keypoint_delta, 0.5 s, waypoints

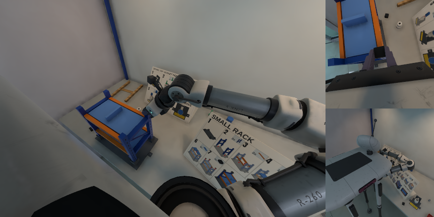R -70 355 335, -55 76 34, 52 0 85, 28. Base. Head 32 46. Camera 641, 0 72 70, 100 0 0

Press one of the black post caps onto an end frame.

R500496501517502523487502475 B500500500
